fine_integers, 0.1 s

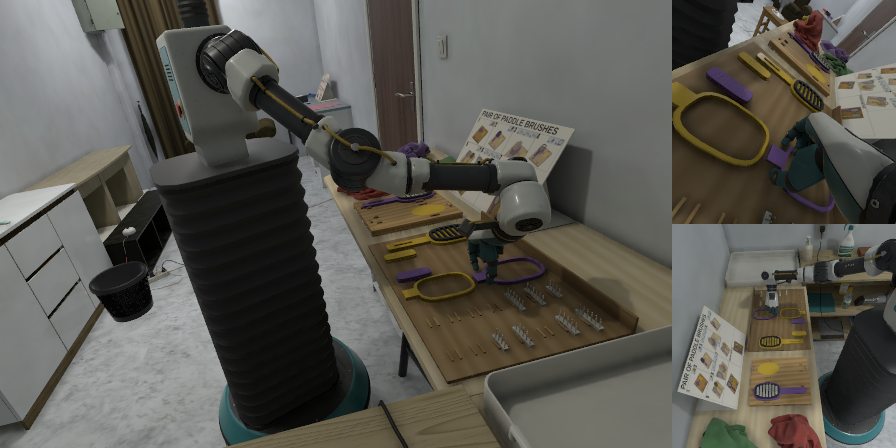R 366 -531 29, 0 0 -100, 31 95 0, 25, tips 15 19 125, 15 75 125, 6 43 74, -9 40 66, -21 39 60. Base. Camera -206 -1027 525, 38 82 -42, 87 -48 -14
36553,-53099,2946,4990,30993,41,2498,1496,1889,12471,1508,7464,12526,646,4311,7388,-948,3971,6644,-2112,3897,5974,0,0,0

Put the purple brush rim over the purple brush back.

36568,-53007,2090,4997,30995,5,2508,1508,1890,12472,1495,7515,12522,643,4305,7391,-950,3973,6658,-2122,3889,5941,3,10,3
